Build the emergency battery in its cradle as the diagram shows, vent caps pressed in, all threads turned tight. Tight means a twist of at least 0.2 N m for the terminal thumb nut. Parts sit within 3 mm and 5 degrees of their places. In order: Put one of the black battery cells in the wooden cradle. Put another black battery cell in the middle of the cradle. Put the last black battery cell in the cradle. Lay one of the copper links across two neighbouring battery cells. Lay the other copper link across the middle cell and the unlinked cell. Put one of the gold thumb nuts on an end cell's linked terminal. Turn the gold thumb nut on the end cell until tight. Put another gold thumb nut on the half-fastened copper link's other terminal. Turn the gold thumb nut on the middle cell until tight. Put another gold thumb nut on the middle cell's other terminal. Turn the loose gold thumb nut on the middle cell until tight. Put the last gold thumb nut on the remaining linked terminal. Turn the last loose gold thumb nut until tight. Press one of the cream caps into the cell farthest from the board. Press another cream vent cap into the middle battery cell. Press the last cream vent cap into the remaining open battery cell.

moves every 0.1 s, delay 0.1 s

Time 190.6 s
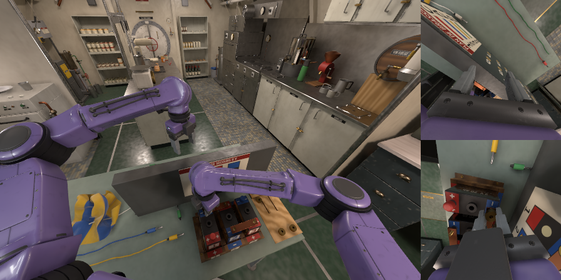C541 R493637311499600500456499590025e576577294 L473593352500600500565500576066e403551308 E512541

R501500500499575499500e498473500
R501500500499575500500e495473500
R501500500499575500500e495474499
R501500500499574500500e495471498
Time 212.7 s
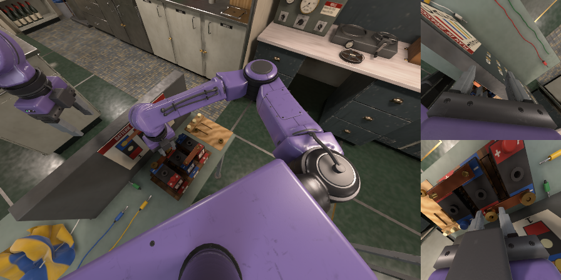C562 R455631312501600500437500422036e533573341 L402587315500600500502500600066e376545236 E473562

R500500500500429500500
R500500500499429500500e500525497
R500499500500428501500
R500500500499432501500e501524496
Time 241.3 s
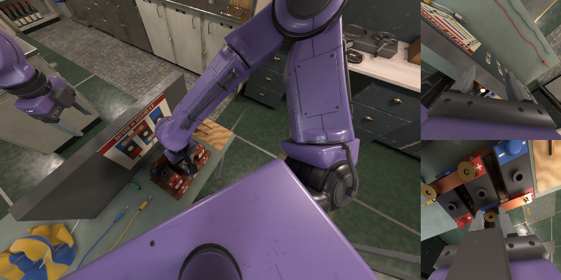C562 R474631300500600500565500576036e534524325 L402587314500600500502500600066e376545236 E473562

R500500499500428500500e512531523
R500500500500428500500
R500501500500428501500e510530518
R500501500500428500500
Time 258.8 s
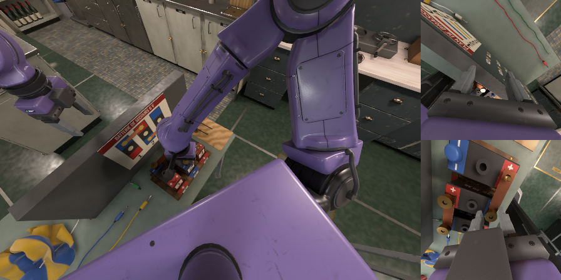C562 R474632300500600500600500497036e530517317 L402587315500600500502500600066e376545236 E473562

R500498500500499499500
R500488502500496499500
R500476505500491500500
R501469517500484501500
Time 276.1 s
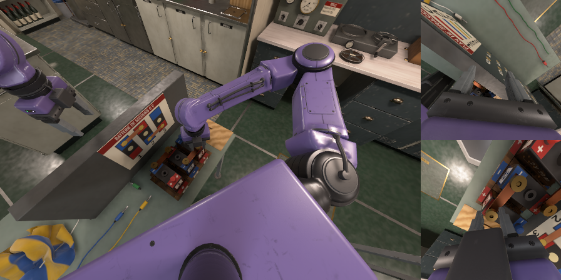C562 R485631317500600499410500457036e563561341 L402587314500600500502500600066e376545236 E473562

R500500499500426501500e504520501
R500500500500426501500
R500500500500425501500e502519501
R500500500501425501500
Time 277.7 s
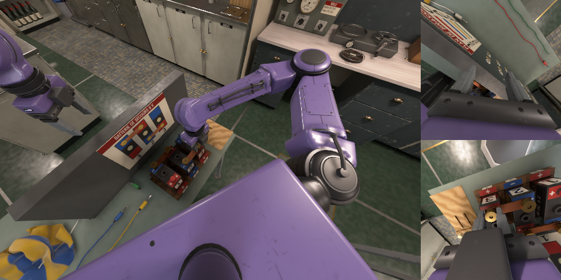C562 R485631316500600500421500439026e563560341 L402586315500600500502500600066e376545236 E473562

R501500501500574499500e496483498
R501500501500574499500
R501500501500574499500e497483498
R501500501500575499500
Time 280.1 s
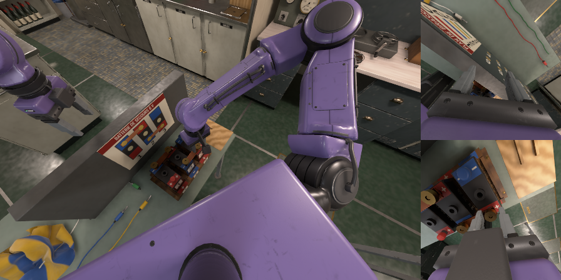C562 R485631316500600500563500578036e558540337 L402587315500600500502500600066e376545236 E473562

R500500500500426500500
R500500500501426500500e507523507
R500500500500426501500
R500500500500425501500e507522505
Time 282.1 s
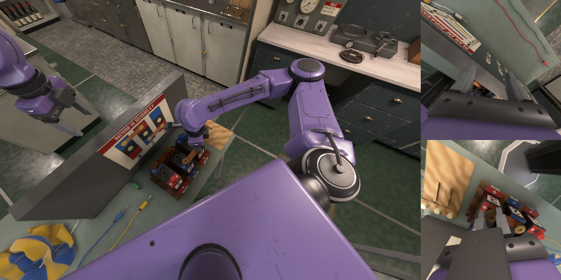C562 R485632316500600500511499401025e564568341 L402587315500600500502500600066e375545236 E473562

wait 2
R500500500500525500500e501497500
R500500500500549500500
R500500500500568500500e500486500
R500500500500572500500
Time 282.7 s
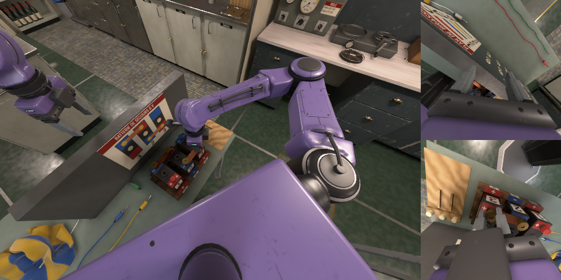C562 R485632316500600500476499403025e564566341 L402587315500600500502500600066e376545236 E473562

R500500500500573499500e498484500
R500500501500574499500
R500500501500574499500e498484499
R500500501500573499500
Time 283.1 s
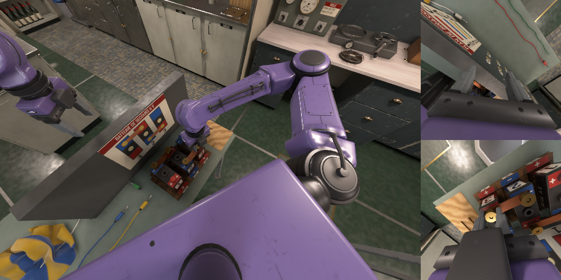C562 R485632316499600500410499456025e563560341 L402587315500600500502500600066e376546236 E473562

R500500501500573499500e495482498
R501500501500573499500
R501500501499574499500e495482497
R501500501499574499500
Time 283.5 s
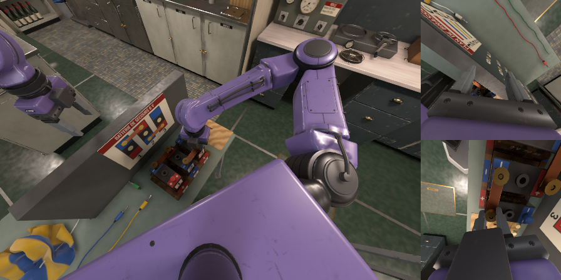C562 R484632316499600500409499542025e562553340 L402587315500600500502500600066e376545236 E473562

R501500501499573499500e494482496
R501500501499573499500e495482496
R501500501499573499500
R502500500499573499500e493480494
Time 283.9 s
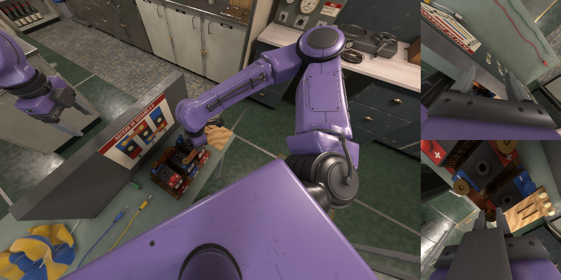C562 R484632317499600500474500597025e560547339 L402587315500600500502500600066e376545236 E473562

R502500500499574499500
R502500500499570499500e492480493
R500500500500550499500
R499500501500526500500
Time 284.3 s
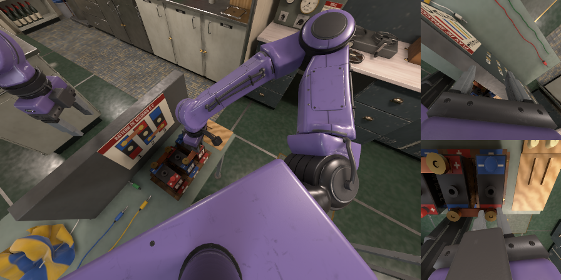C562 R485632316500600500556500583027e557540337 L402587315500600500502500600066e375545236 E473562

hold
hold
R500500501500500500500
hold
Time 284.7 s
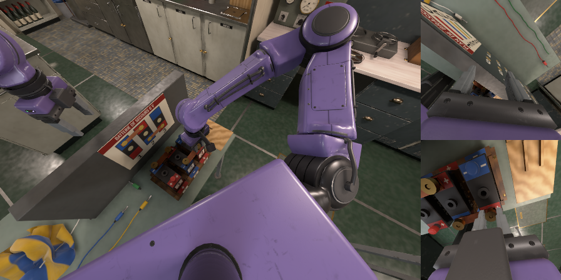C562 R485632316500600500567500574025e557539336 L402587315500600500502500600066e376545236 E473562

hold
R500500501500525500500e498493497
R500500501500550500500
R500500500500569500500e490477489
R501500500500570499500
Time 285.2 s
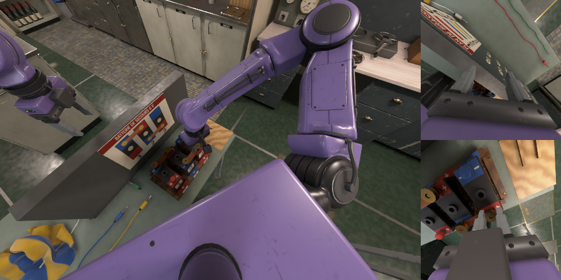C562 R485632317500600500588500548027e555535334 L402587315500600500502500600066e376545236 E473562

R501500500500551500500e493484491
hold
hold
hold
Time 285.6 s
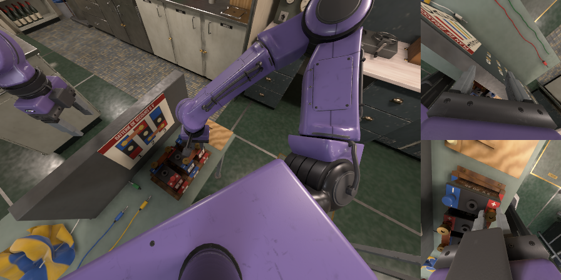C562 R485632317500600500600500495025e553530332 L402587315500600500502500600066e376545236 E473562

hold
R501499500500500500512
hold
hold
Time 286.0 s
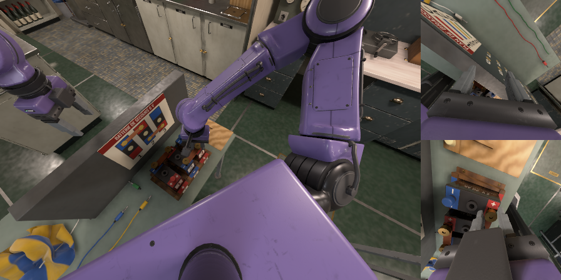C562 R485632317500600500600500494037e553530332 L402587315500600500502500600066e376545236 E473562

R500500500
R500498500
R499486502500499500500
R499473506500498500500
R499464519500492500500e521495495
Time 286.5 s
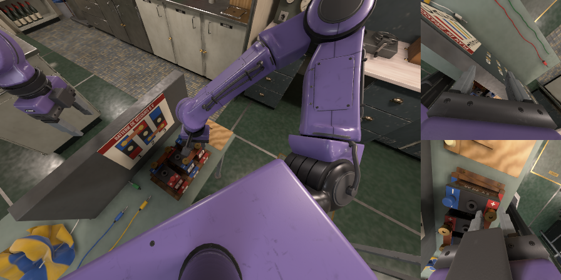C562 R485629317500600500600500495037e555529331 L402587314500600500502500600066e376545236 E473562

R499464533500486500500e523503499
R499470549500480500500e521513505
R498479558500476500500
R497487564500474500500
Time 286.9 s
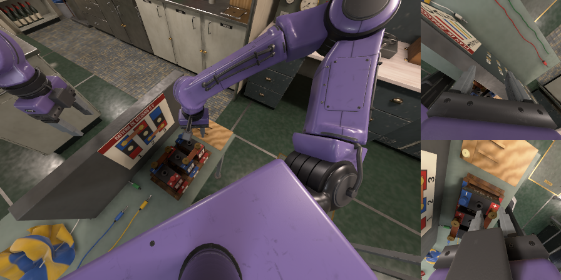C562 R484617329500600500599500512037e562532332 L402587315500600501502499600066e375545236 E473562

R497491565500473500500e501520511
R497494566500473500500e496522512
R497496565501473500500e493522512
R497497566501473500500e488521511
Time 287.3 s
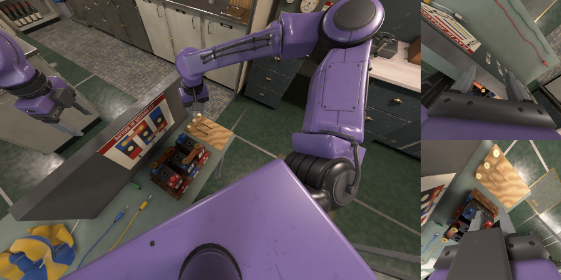C562 R483614351500600499590501543037e562539335 L402587315500600500502500600066e376545236 E473562

R497498565501473500500e484521511
R497503558501476500500
R498511548501480500500
R498527532501487500500
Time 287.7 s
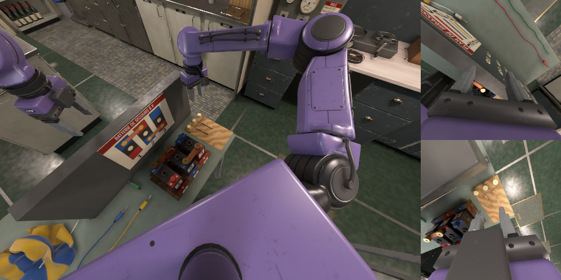C562 R482614373500600499573501569037e557546339 L402587314500600500502500600066e376545236 E473562

R498541518501492500500
R499555507e493527507
R499562502e493529507
R499566499e493531506
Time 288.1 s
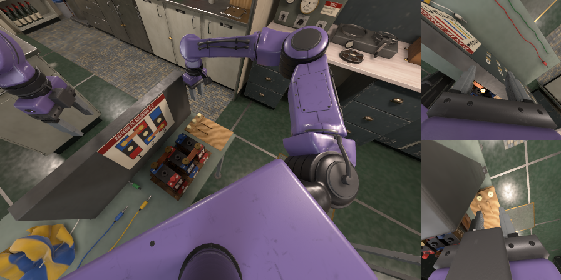C562 R482628380500600499566501575037e553554341 L402587315500600500502500600066e376545236 E473562

R499564499e490530505
R499554499
R499541499
R499523499
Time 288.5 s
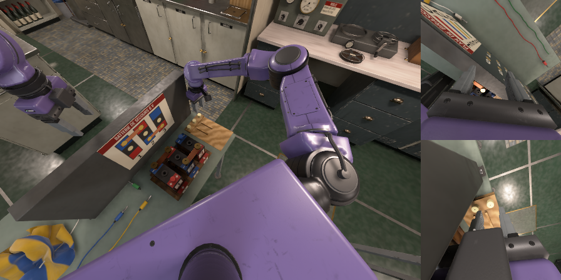C562 R482649380501600499566500575037e550563342 L402587314500600500502500600066e376545236 E473562

hold
hold
hold
hold
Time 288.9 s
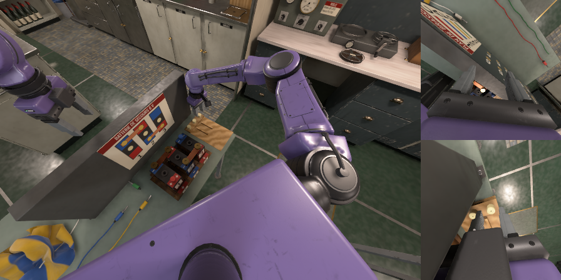C562 R482653380500600499566500575037e549564343 L402587315500600500502500600066e376545236 E473562

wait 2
R500507500
R500515500501500501500
R501520500
R500519500
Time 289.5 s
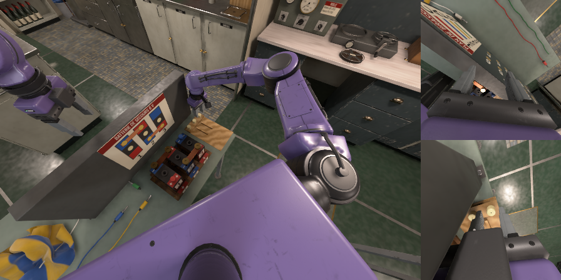C562 R482657380500600500566500575037e548566343 L402587315500600500502500600066e376545236 E473562

R500513500
hold
hold
hold
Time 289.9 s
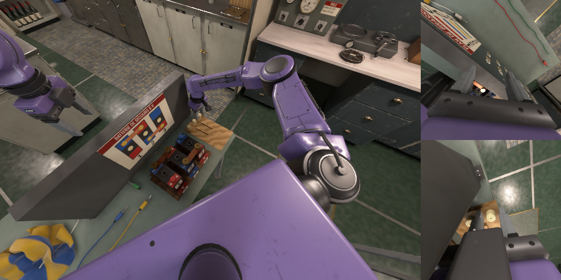C562 R482660380499600500566500575037e548568343 L402587315500600500502500600066e376545236 E473562

R500500500500500500473
hold
hold
hold
R500491500
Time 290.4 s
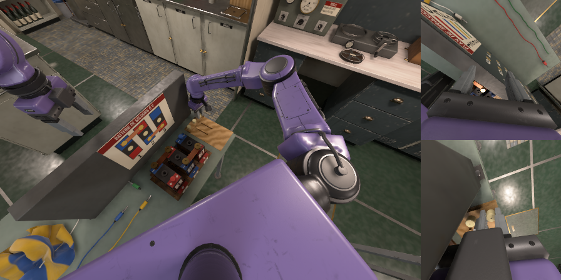C562 R482660380499600500566500575020e548568343 L402587315500600500502500600066e376545236 E473562

R500474499e508489500
R500455500e512479499
R501441499e513472498
R501433500e513468496
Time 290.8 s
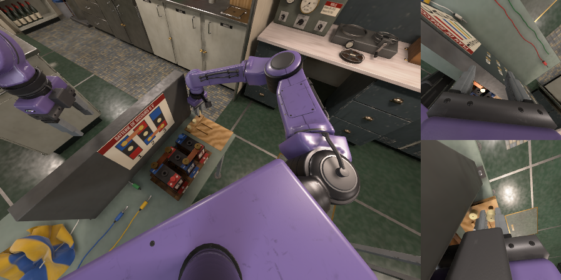C562 R482651379499600501566500575020e550565343 L402587314500600500502500600066e376545236 E473562

R501430499499501499500e510469495
R500431499e508471494
R499434497
R496445488
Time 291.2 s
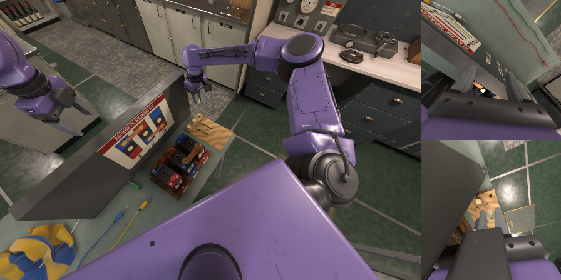C562 R482624379500600500566500575020e555551341 L402587314500600500502500600066e376545236 E473562

R492461474
R487478458500501500500
R482489445e501486495
R480496438
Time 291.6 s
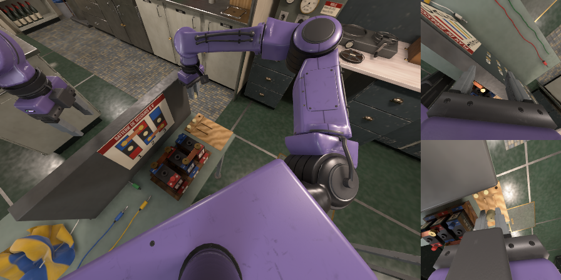C562 R478614367500600501567500574020e556543338 L402587315500600500502500600066e376545236 E473562

R479498434
R479500433
R478499432e482485494
R478499433499501500500e478486493
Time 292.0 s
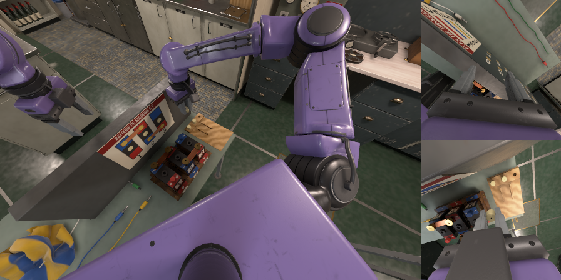C562 R471613344500600501567500574020e552538336 L402587315500600500502500600066e376545236 E473562

R478499433e475486492
R478500433e471485490
R479500433e468485489
R479502433e464486487
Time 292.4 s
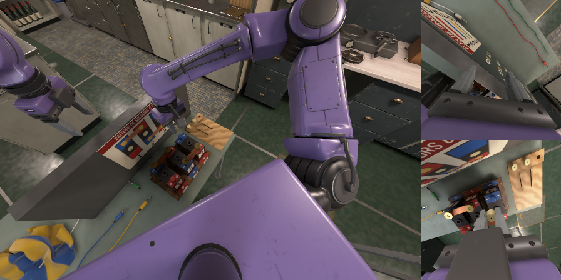C562 R464613324500600501568500573020e545534334 L402587314500600500502500600066e376545236 E473562

R479504433e461488485
R479511435499501500500e458492483
R480518439e456498483
R484527450e460504486
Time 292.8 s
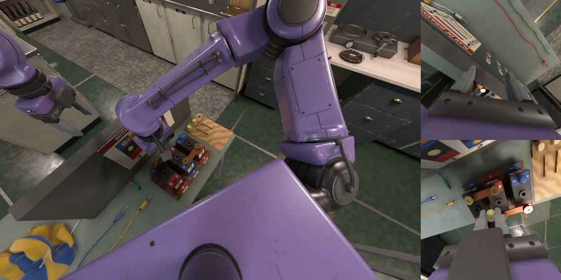C562 R456616298500600500568499573020e528529327 L402587315500600500502500600066e376545236 E473562

R489533467e467510491
R494532483500500501500e478512497
R498524494
R500513499
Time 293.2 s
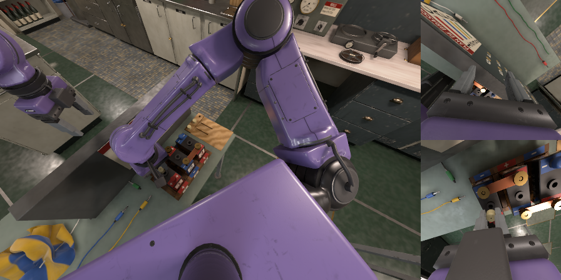C562 R453627289500600500569500573020e518533325 L402587315500600500502500600066e376545236 E473562

hold
R500501501
R500500500
hold
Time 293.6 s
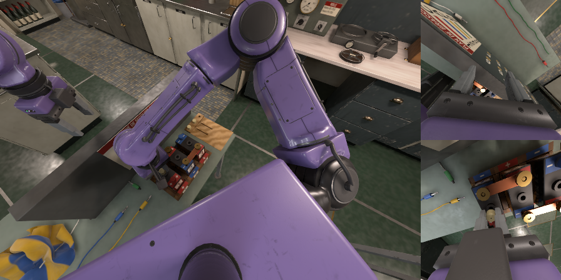C562 R453628289500600500569500573020e518533325 L402587315500600500502500600066e376545236 E473562

hold
hold
R500500500
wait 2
R500503501
R500505501
R500508501
